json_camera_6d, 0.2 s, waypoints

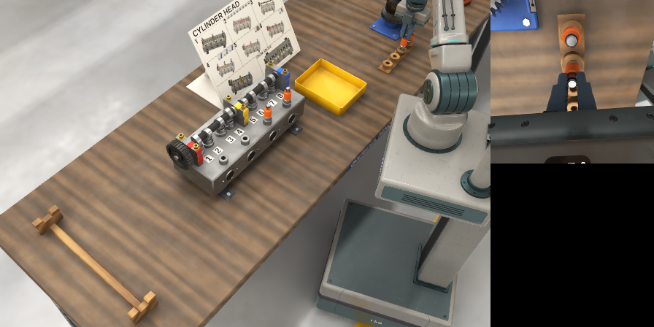R 584 -466 1888, 0 61 79, 79 48 -37, 11. Base. Camera 1312, 0 -61 -80
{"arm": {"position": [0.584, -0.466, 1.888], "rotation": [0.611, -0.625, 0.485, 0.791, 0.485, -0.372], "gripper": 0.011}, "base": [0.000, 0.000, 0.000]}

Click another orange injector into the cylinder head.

{"arm": {"position": [0.554, -0.472, 1.830], "rotation": [0.611, -0.625, 0.485, 0.792, 0.485, -0.372], "gripper": 0.007}, "base": [0.000, 0.000, 0.000]}
